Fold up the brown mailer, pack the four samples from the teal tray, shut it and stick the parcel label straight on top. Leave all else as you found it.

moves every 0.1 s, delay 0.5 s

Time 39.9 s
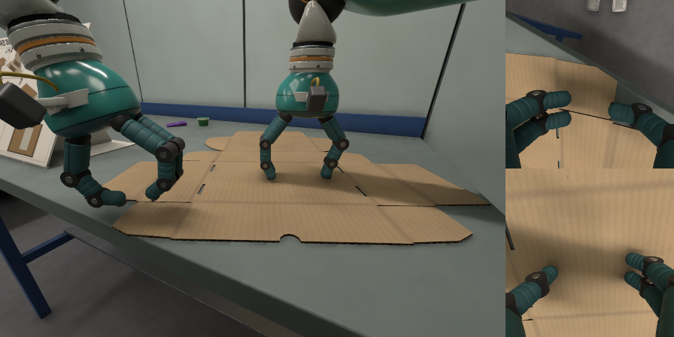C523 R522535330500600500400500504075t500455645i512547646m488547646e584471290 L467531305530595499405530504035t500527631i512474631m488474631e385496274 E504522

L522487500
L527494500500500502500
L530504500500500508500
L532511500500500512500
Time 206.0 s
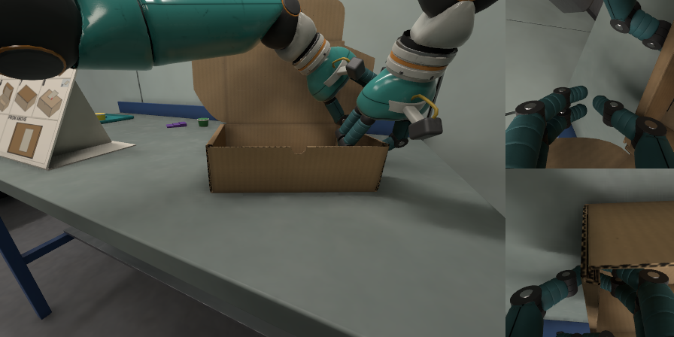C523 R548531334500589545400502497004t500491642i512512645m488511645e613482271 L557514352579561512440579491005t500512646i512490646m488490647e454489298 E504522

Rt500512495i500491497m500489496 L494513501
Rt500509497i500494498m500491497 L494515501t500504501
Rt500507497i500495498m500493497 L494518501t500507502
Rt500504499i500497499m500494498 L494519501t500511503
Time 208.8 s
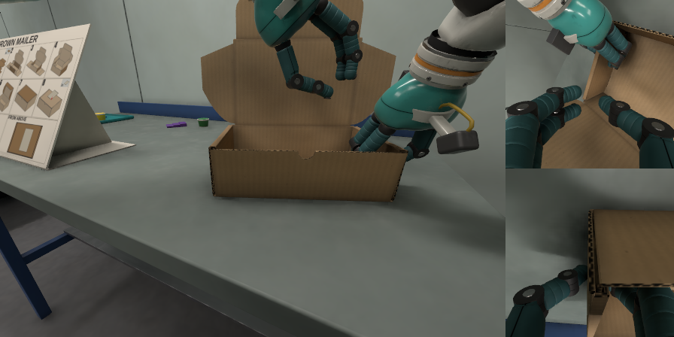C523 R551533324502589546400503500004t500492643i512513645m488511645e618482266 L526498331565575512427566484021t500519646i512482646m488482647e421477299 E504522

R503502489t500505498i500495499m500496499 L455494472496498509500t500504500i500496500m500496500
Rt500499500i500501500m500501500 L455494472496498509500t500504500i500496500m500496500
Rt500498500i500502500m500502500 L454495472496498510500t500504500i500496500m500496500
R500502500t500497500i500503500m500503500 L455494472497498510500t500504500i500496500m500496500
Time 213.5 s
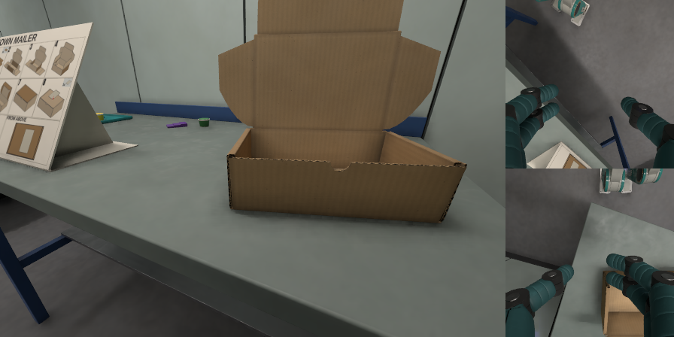C523 R564494274501600500400501507036t500473646i512526646m488526647e629455247 L418485266499600500410499456069t500544645i512458647m488457647e368433212 E504522

B500522489
B500524489
B500526488
B500527487
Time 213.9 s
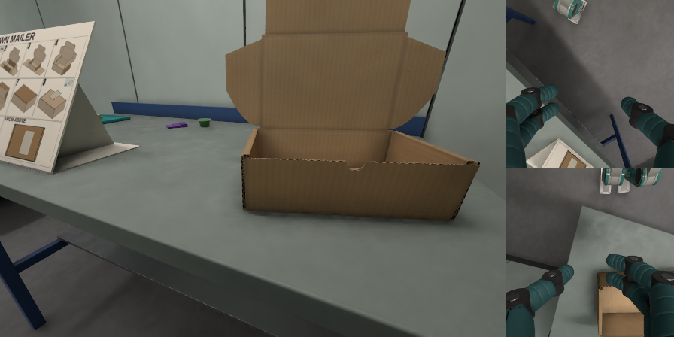C523 R564494274501600500400501507036t500473646i512526646m488526647e629455247 L418485266499600500410499456069t500544645i512458647m488457647e367433212 E504522

B500528486
B500529485
B500530485
B501531484
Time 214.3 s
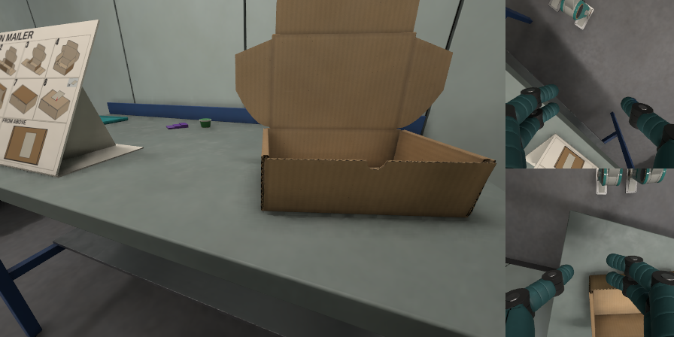C523 R564494274501600500400501507036t500473646i512526646m488526647e629455247 L418485266499600500410499456069t500544645i512458647m488457647e367433212 E504522

B501532484
B500534484
B500534484
B500535482
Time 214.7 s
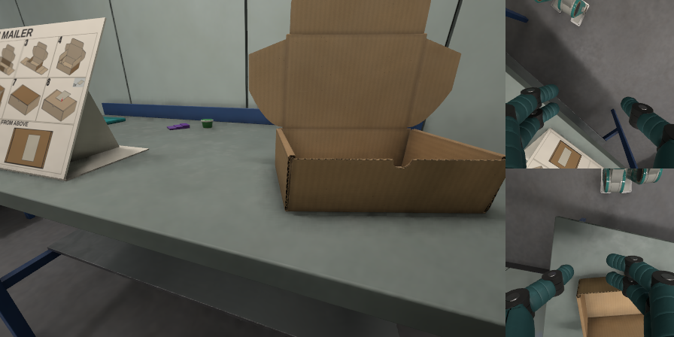C523 R564494274501600500400501507036t500473646i512526646m488526647e630455248 L418485266499600500410499456069t500544645i512458647m488457647e368433212 E504522

B500536482
R500500501 B500537482
B501537482
B501538481
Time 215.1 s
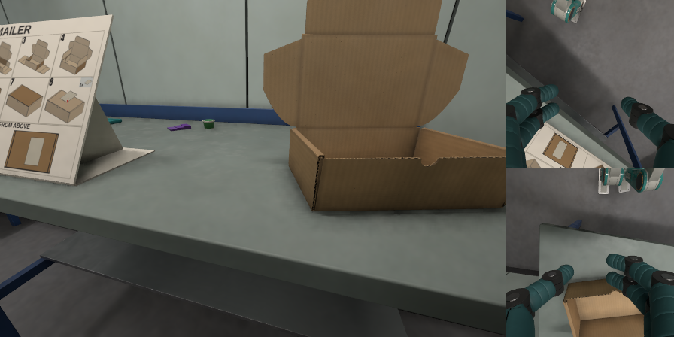C523 R564494274501600500400501507036t500473646i512526646m488526647e629455247 L418485266499600500410499456069t500544645i512458647m488457647e367433213 E504522

L500500500 B501538481
B500539481
B500540480
B500540480
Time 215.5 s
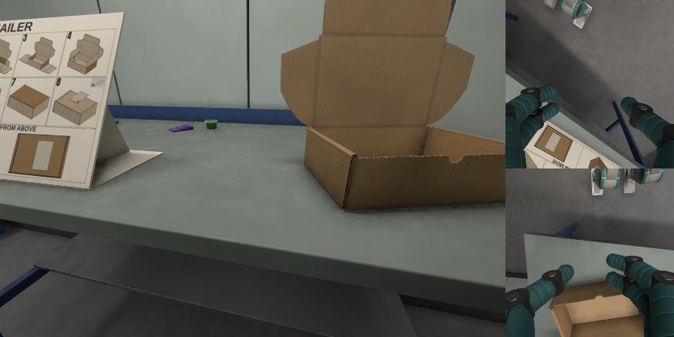C523 R564494274501600500400501507036t500473646i512526646m488526647e628455247 L418485266499600500410499456069t500544645i512458647m488457647e367433213 E504522

B501540480
B501541480
B500541480
B500541480
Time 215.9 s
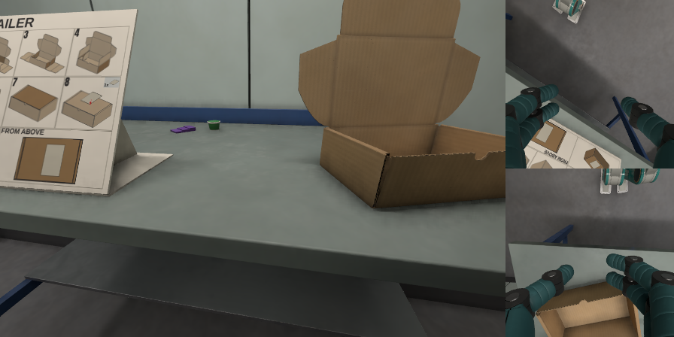C523 R564494274501600500400501507036t500473646i512526646m488526647e630455248 L418485265499600500410499456069t500544645i512458647m488457647e368433212 E504522

B501541479
B501541480
B500541480
B500541480
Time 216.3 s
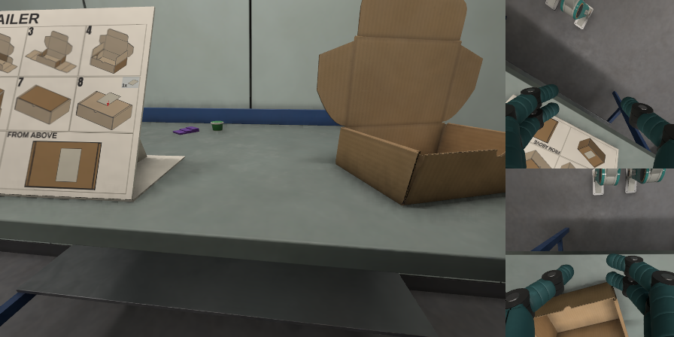C523 R564494274501600500400501507036t500473646i512526646m488526647e628455247 L418485265499600500410499456069t500544645i512458647m488457647e366433212 E504522

B500541480
B501541480
B501540480
B501540480
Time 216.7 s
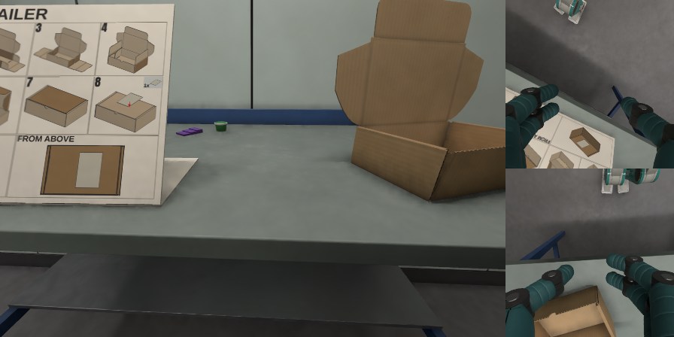C523 R564494274501600500400501507036t500473646i512526646m488526647e628455247 L418485265499600500410499456069t500544645i512458647m488457647e366433213 E504522

B500539480
B500539480
B500539481
B500538482
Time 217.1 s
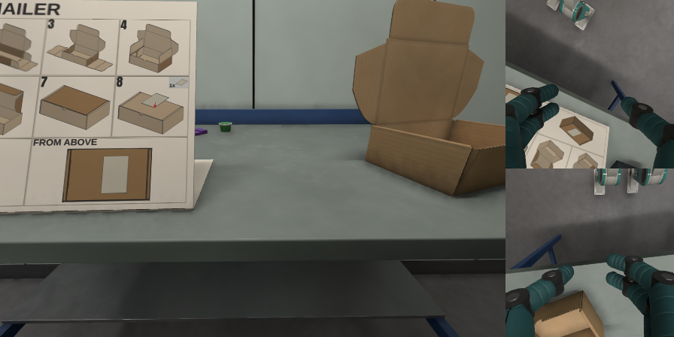C523 R564494274501600500400501507036t500473646i512526646m488526647e628455247 L418485265499600500410499456069t500544645i512458647m488457647e366433213 E504522

B501537482
B501537481
B500537482
B500536483
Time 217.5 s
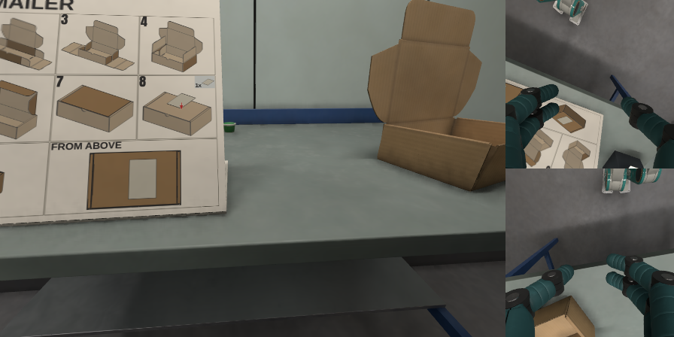C523 R564494274501600500400501507036t500473646i512526646m488526647e628455247 L418485265499600500410499456069t500544645i512458647m488457647e366433213 E504522

B500535483
B500533483
B501532484
B501531484
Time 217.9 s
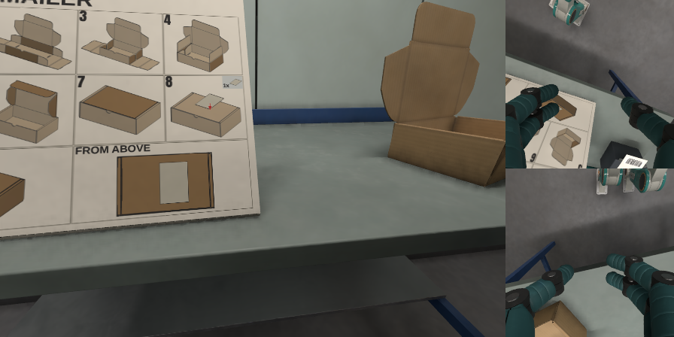C523 R564494274501600500400501507036t500473646i512526646m488526647e628455247 L418485265499600500410499456069t500544645i512458647m488457647e367433212 E504522

B500531485
B500530486
B500528486
B500527486
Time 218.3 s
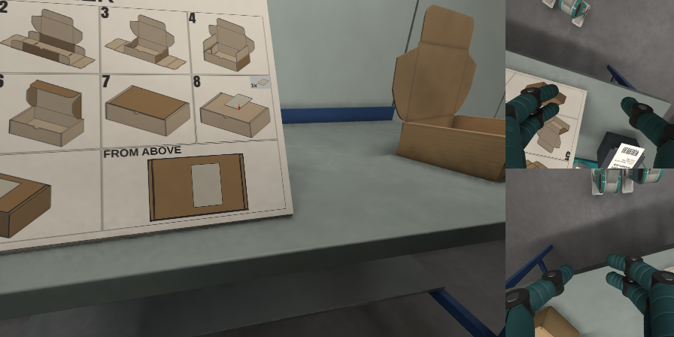C523 R564494274501600500400501507036t500473646i512526646m488526647e629455247 L418485265499600500410499456069t500544645i512458647m488457647e367433212 E504522

B500525487
B500524488
B500523489
B500522489
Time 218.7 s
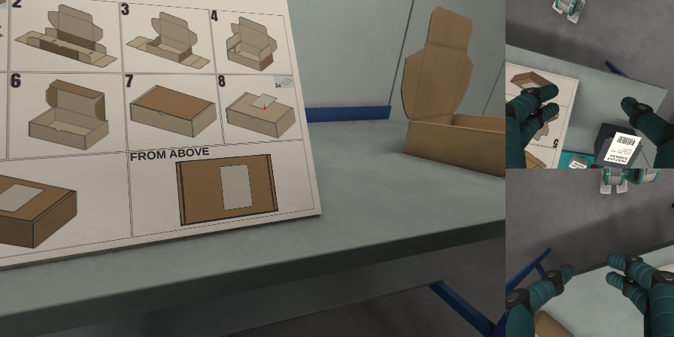C523 R564494274501600500400501507036t500473646i512526646m488526647e630455248 L418485265499600500410499456069t500544645i512458647m488457647e369433212 E504522

B500521490
B500519491
B500518491
B500516492
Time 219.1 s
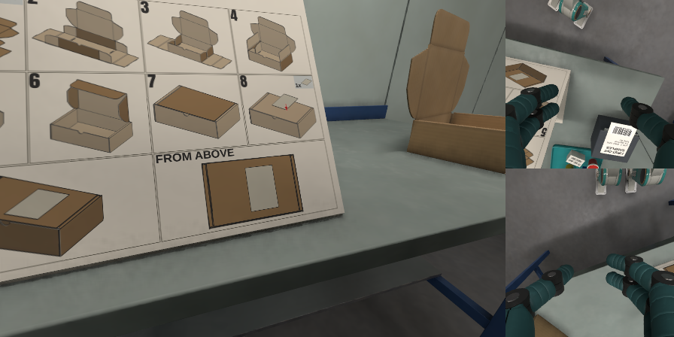C523 R564494274501600500400501507036t500473646i512526646m488526647e630455248 L418485265499600500410499456069t500544645i512458647m488457647e369433212 E504522

B500514493
B500513494
B500512494
B500510495
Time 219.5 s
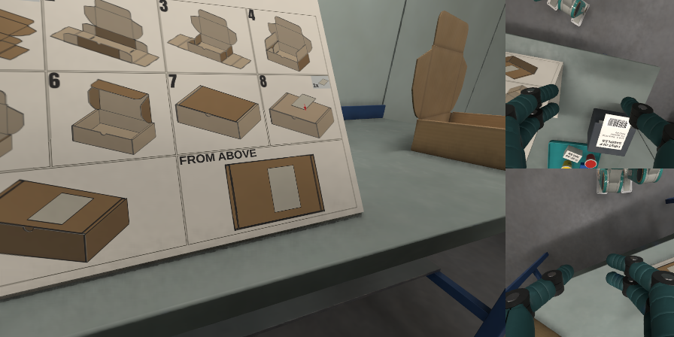C523 R564494274501600500400501507036t500473646i512526646m488526647e629455247 L418485265499600500410499456069t500544645i512458647m488457647e368433212 E504522

B500508496
B500507497
B500505497
B500504498
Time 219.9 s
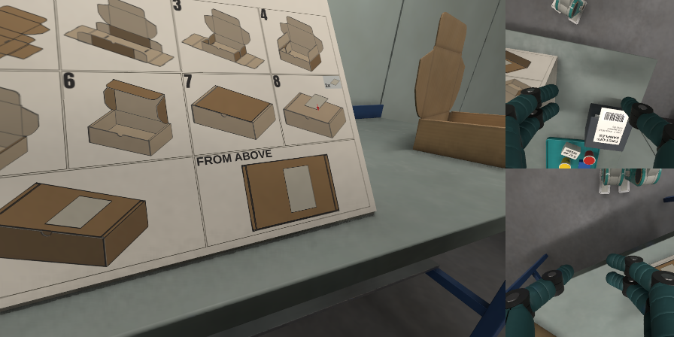C523 R564494274501600500400501507036t500473646i512526646m488526647e630455247 L418485265499600500410499456069t500544645i512458647m488457647e368433212 E504522

hold
hold
hold
L489506518500503500500
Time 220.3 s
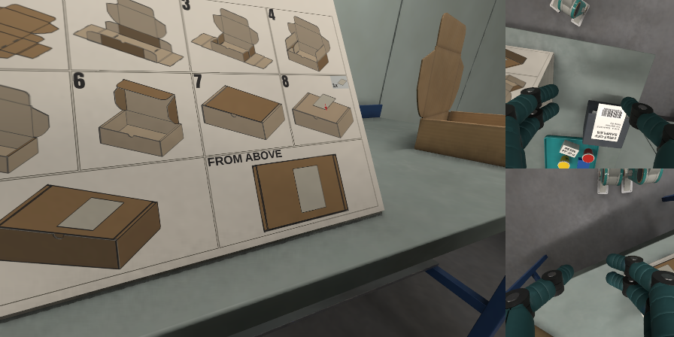C523 R564494274501600500400501507036t500473646i512526646m488526647e630455247 L418485265499600500410499456069t500544645i512458647m488457647e368433212 E504522

L478511537500506500500t500504500i500496500m500496500
L473514545500507500500
L474514544500508500500
L475514544500508500500t500501500
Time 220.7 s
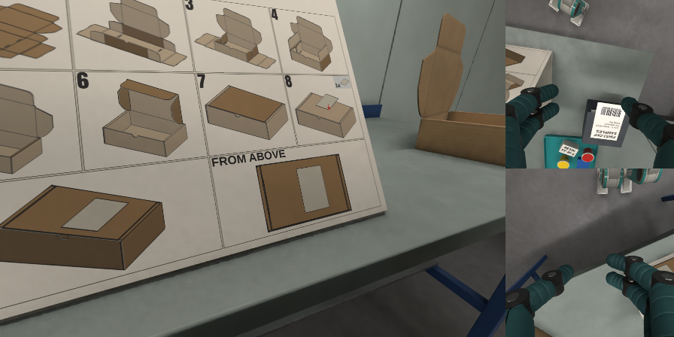C523 R564494274501600500400501507036t500473646i512526646m488526647e630455248 L418485265499600500410499456069t500544645i512458647m488457647e368433211 E504522

L477515545501508500500
L480516547501508500500
L483516548501508501500
L486516549501508501500
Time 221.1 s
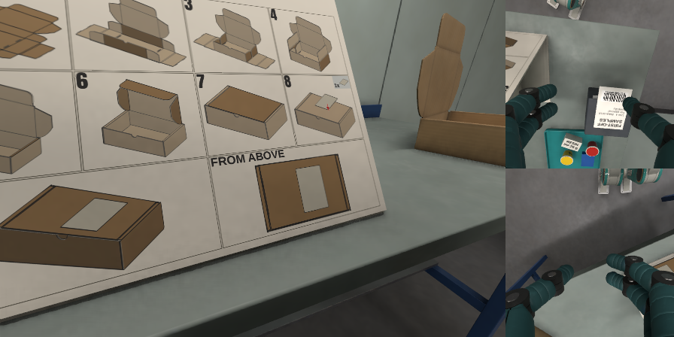C523 R564494274501600500400501507036t500473646i512526646m488526647e630455248 L409489280499600499407499464076t500547645i512455647m488454647e367436222 E504522

L490516549500508500500
L494516549500508500500
L496517550501508501500e513523543
L498516549501507501500
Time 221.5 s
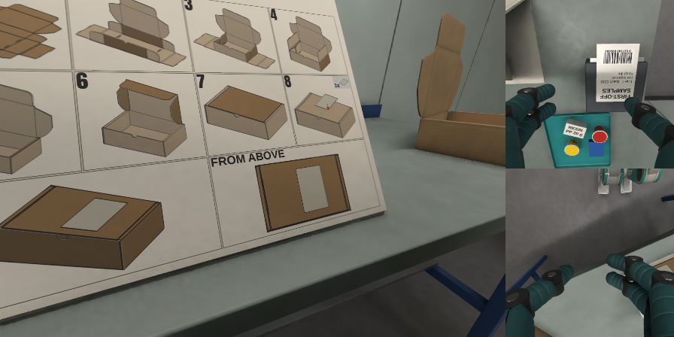C523 R564494274501600500400501507036t500473646i512526646m488526647e630455248 L400496300500600499403500475077t500548645i512454647m488454647e365444238 E504522

L499516549501508500500
L498517549501508500500
L498516550501508500500
L499516550501508501500
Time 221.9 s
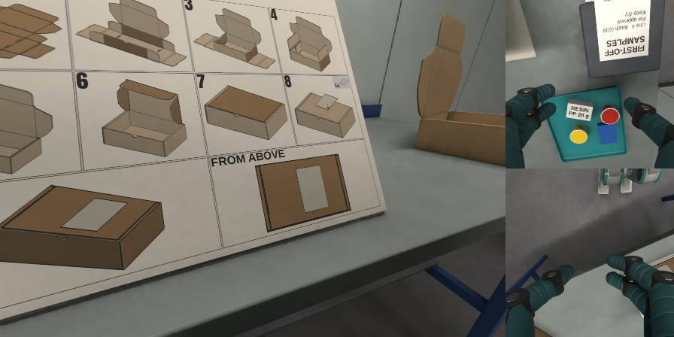C523 R564494274501600500400501507036t500473646i512526646m488526647e630455248 L396503324500600499401500488077t500548645i512454647m488454647e369456256 E504522

L499516546501507501500
L500510529501505501500
hold
L500499502
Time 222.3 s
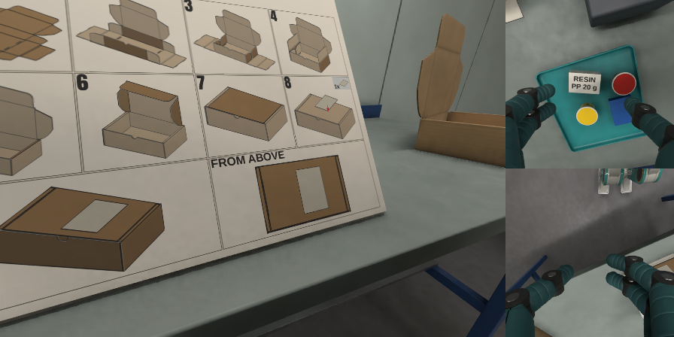C523 R564495274501600500400501507036t500473646i512526646m488526647e630455248 L395509343500600499400500498077t500548645i512454647m488454647e380464274 E504522

hold
hold
hold
hold
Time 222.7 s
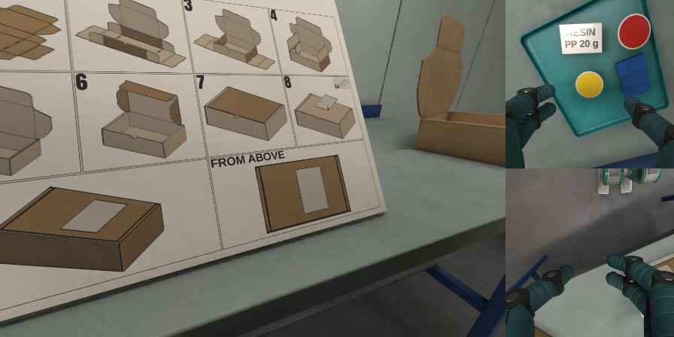C523 R564495274501600500400501507036t500473646i512526646m488526647e630455247 L395514358500600499400500507077t500548645i512454647m488454647e391467284 E504522

L500514499t500499500i500501500m500501500
L501528498t500495500i500504500m500504500
L501533498t500497500m500503500
L501529499t500497500m500503500
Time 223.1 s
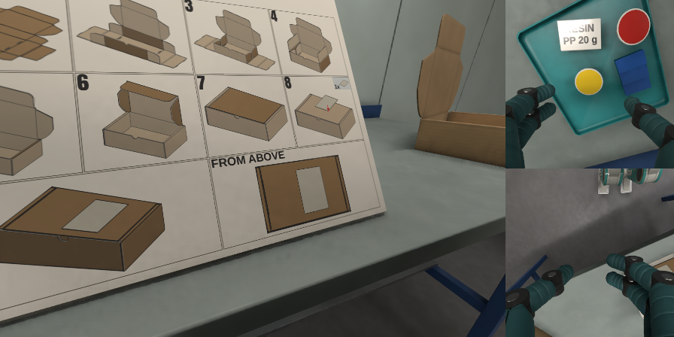C523 R564495274501600500400501507036t500473646i512526646m488526647e630455247 L395514358499600500400499507077t500548645i512454647m488454647e391467285 E504522

L501524500t500491500i500507500m500507500
L500519500t500498500i500502500m500502500
L499510500i500499500
Lt500503500i500498500
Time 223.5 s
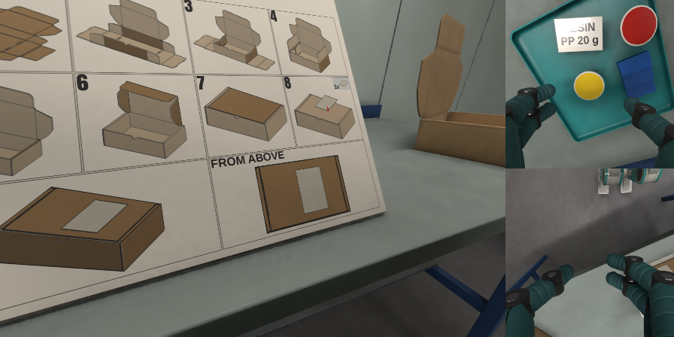C523 R564495274501600500400501507036t500473646i512526646m488526647e630455247 L395522358499600500400499507072t500545645i512456647m488456647e390471284 E504522

L500500500
Lt500496500i500504500m500504500
Lt500488500i500512500m500512500
Lt500488500i500512500m500512500
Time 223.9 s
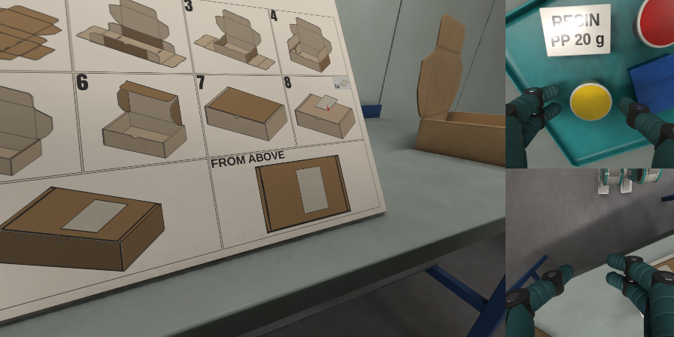C523 R564494274501600500400501507036t500473646i512526646m488526647e630455247 L395531358499600500400499507063t500540645i512460647m488460647e390475283 E504522

Lt500488500i500512500m500512500
Lt500498500i500501500m500501500
Lt500495499i500504499m500504499
Lt500496500i500504500m500504500
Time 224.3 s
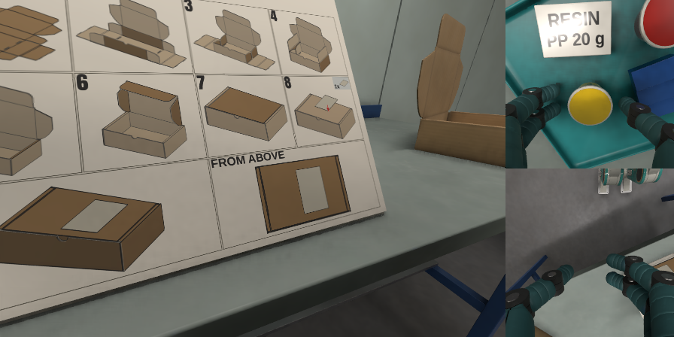C523 R564494274501600500400501507036t500473646i512526646m488526647e630455247 L395532358499600500400499507057t500537646i512463647m488463647e390475283 E504522

Lt500495500m500505500
Lt500501500i500499500m500505500
Lt500497499i500503499m500502499
Lt500491497i500507498m500505498
Lt500490497
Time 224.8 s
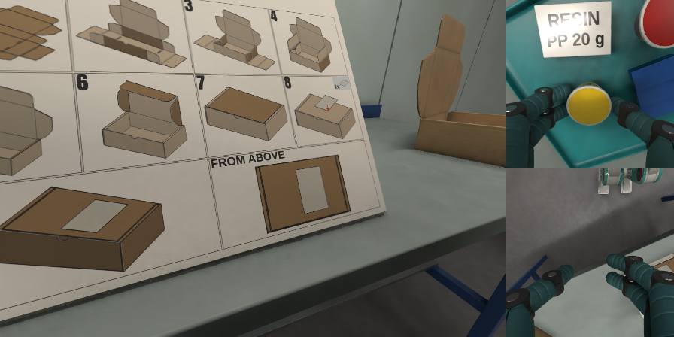C523 R564494274501600500400501507036t500473646i512526646m488526647e630455247 L395532358499600500400499507038t500527645i512472646m488473646e390475283 E504522

hold
Li500507499m500505499
hold
hold
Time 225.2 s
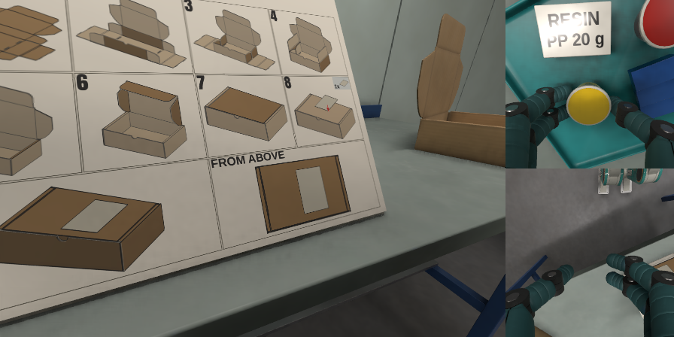C523 R564494274501600500400501507036t500473646i512526646m488526647e630455247 L395532358499600500400499507034t500526645i512474646m488476646e390475283 E504522

L500501500
Lt500491498i500508498m500506499
L500498500
L500482500t500490498i500509498e499488501
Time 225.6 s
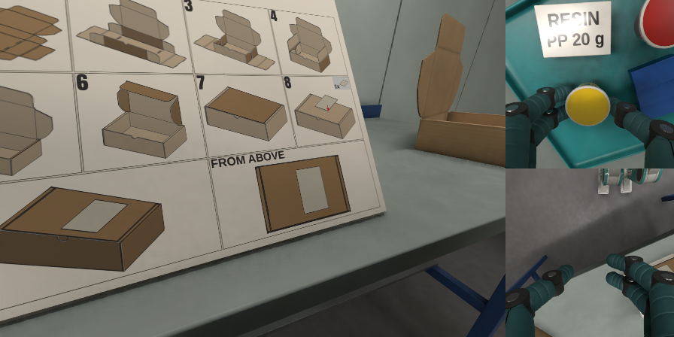C523 R564494274501600500400501507036t500473646i512526646m488526647e630455247 L395532358499600500400499507032t500525645i512474647m488476646e390475283 E504522

L500464500t500490497m500507498
L500455500
L501456498
L500459489500498500500t500490497
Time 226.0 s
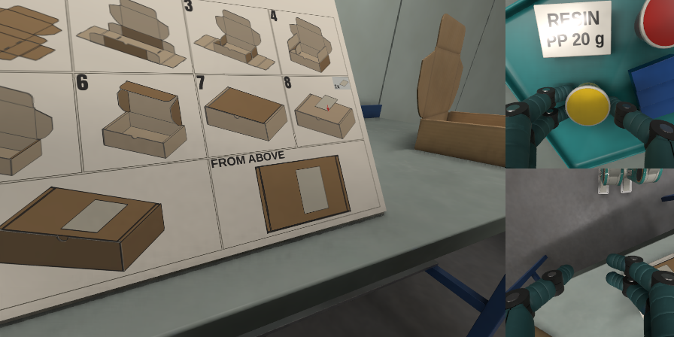C523 R564494274501600500400501507036t500473646i512526646m488526647e630455247 L395532358499600500400499507032t500524645i512474647m488476646e390475283 E504522

L501463477500496500500t500489497i500510498m500508498
L501471463500494500500i500510497
L501481453499492499500t500488496i500511497m500509498e467486461
L501487448499491499500
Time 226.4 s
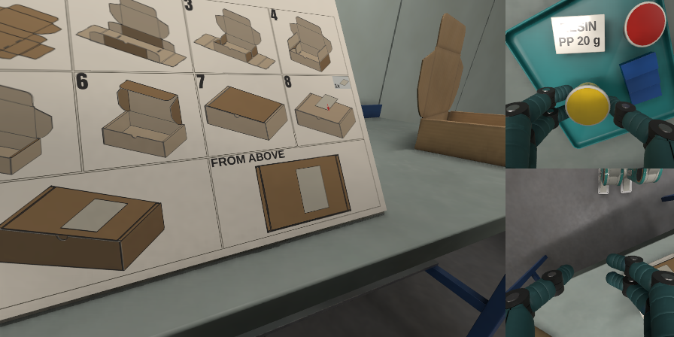C523 R564494274501600500400501507036t500473646i512526646m488526647e630455248 L395517358499600500400499507032t500524645i512474647m488476646e390467284 E504522

L502489447499491499500
L503489448499492499500
L503489448499492499500
L505489448499492499500
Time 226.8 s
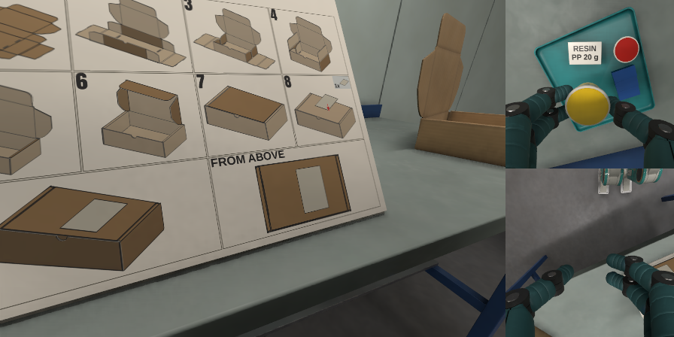C523 R564494274501600500400501507036t500473646i512526646m488526647e630455248 L396502343499600501400499499032t500524645i512474646m488477646e378460272 E504522

L507489448500492500500
L511489449499492500500
L515489450499491499500
L519490452499491499500
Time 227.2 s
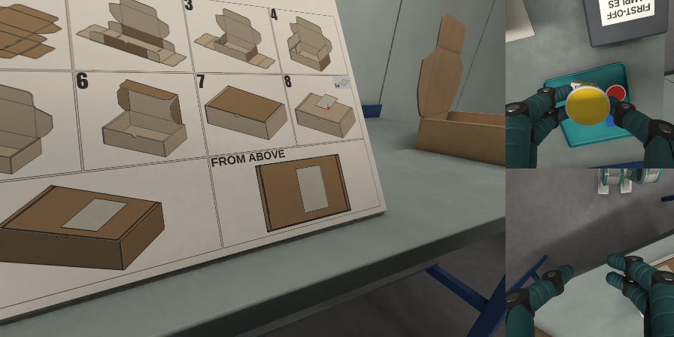C523 R564494274501600500400501507036t500473646i512526646m488526647e630455248 L396498323499600501401499488031t500524645i512474646m488477646e368452252 E504522

L521490452499492499500e504482462
L524490454500493499500e505486465
L526490455500492499500e505489468
L526490456499492499500
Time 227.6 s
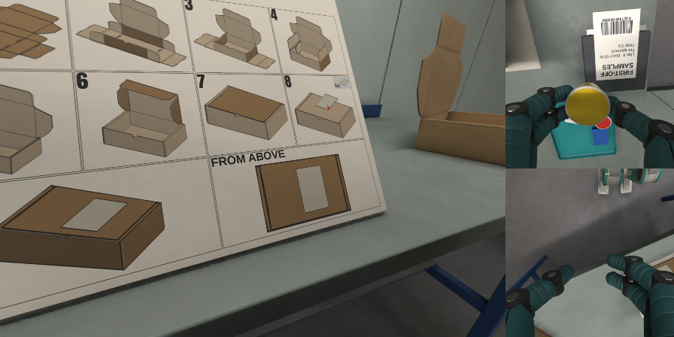C523 R564494274501600500400501507036t500473646i512526646m488526647e630455248 L401492298499600500403499474031t500524645i512474646m488477646e365441233 E504522

L525492459499493499500
L516495475499496499500
L506498492
hold
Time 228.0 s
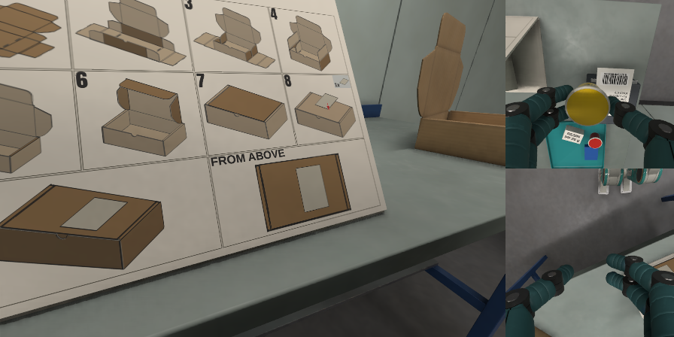C523 R564494274501600500400501507036t500473646i512526646m488526647e630455248 L409489280499600501407499464031t500524645i512474646m488477646e367434217 E504522

hold
hold
hold
hold
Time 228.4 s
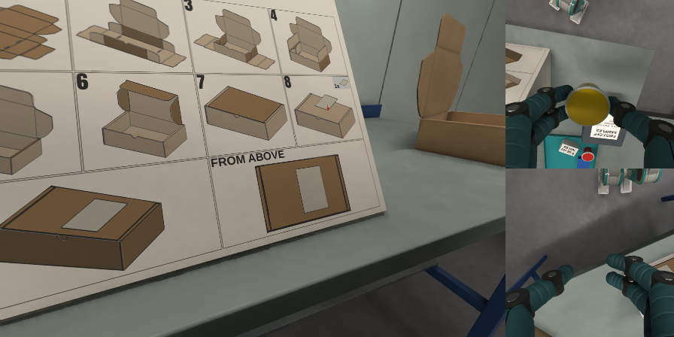C523 R564494274501600500400501507036t500473646i512526646m488526647e630455248 L417486266499600500410499457031t500524645i512474646m488477646e369432210 E504522

L501499500
hold
hold
hold
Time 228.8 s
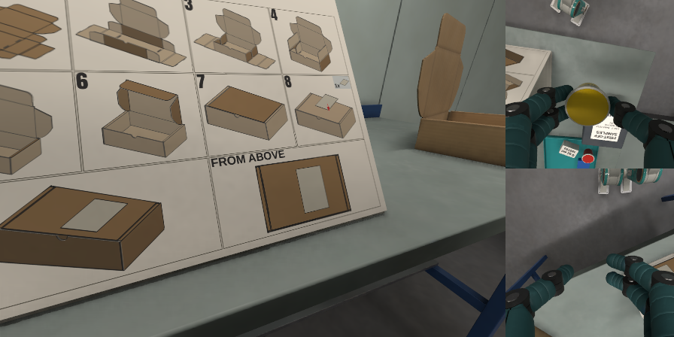C523 R564494274501600500400501507036t500473646i512526646m488526647e630455248 L417486266500600500410499457031t500524645i512474646m488477646e369432210 E504522

hold
B501498501
B502495501
L501500501 B502492502
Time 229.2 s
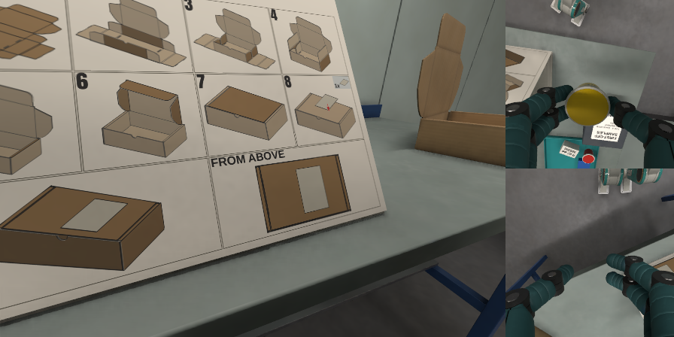C523 R564494274501600500400501507036t500473646i512526646m488526647e630455248 L418486266500600500410500457031t500524645i512474646m488477646e369432210 E504522

B503490502
B504487503
B504485504
B505482504
B506480505
B507478505
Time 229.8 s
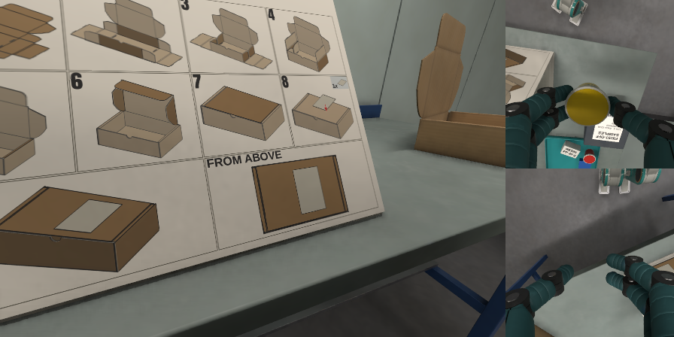C523 R564494274501600500400501507036t500473646i512526646m488526647e631455248 L418486266500600500410500457031t500524645i512474646m488477646e369432211 E504522

B507476506
B508473506
B508472507
B509470507
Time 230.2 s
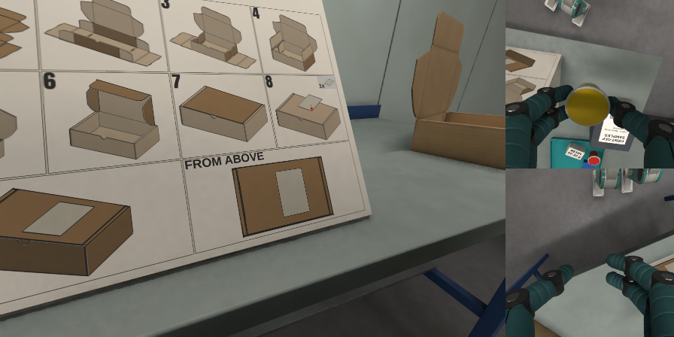C523 R564494274501600500400501507036t500473646i512526646m488526647e631455248 L418486266500600500410500457031t500524645i512474646m488477646e370433211 E504522

B509469508
B510467508
B510466508
B511464509
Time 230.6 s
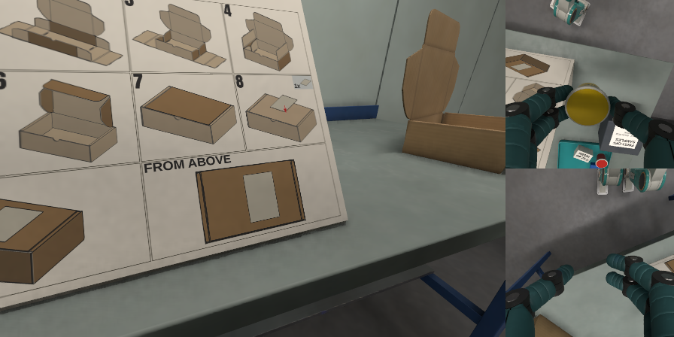C523 R564494274501600500400501507036t500473646i512526646m488526647e632455248 L418486266500600500410500457031t500524645i512474646m488477646e370432211 E504522

B511463509
B511461509
B512461509
B512461510
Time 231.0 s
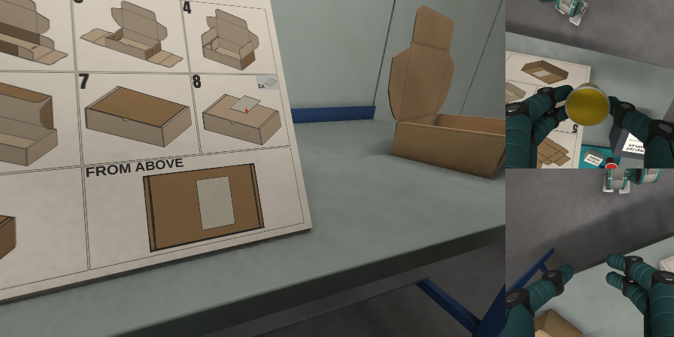C523 R564494274501600500400501507036t500473646i512526646m488526647e630455248 L418486266500600500410500457031t500524645i512474646m488477646e369432211 E504522

B512461510
B512460510
B512460509
B512460509
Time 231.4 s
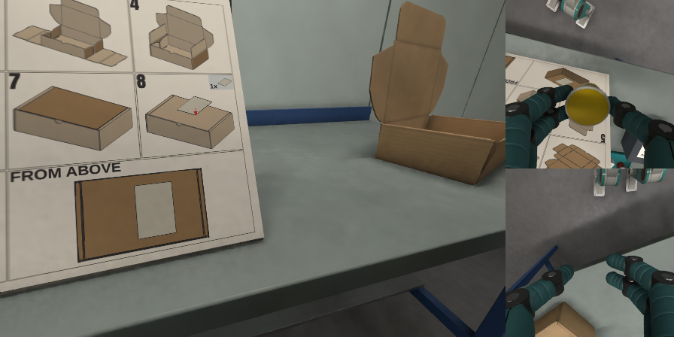C523 R564494274501600500400501507036t500473646i512526646m488526647e632455249 L418486266500600500410500457031t500524645i512474646m488477646e371432211 E504522

B512461510
B512461510
B511461509
B511462509
